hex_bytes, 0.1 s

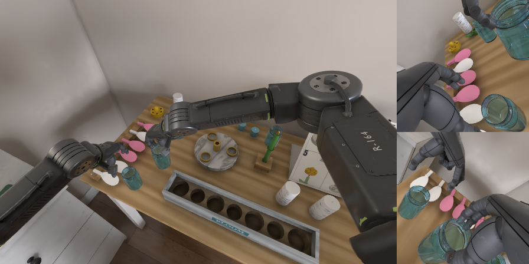R -127 491 354, -1 100 1, -86 -1 51, 41, tips 13 12 105, 20 66 105, 5 65 105, -8 35 47, -18 35 43. L -261 528 323, -1 100 0, -12 0 -99, 76, tips 13 5 104, 20 -84 105, 5 -84 105, -8 -34 55, -18 -33 50. Base. Head -6 49. Camera 671, 0 76 66, 100 0 0

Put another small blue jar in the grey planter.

83D6AB7FC8057FA76CAE580080080080080080080080080080180C7F18008008008188058048008008000F1800800800800800800800800800800800800800800800800800800800800
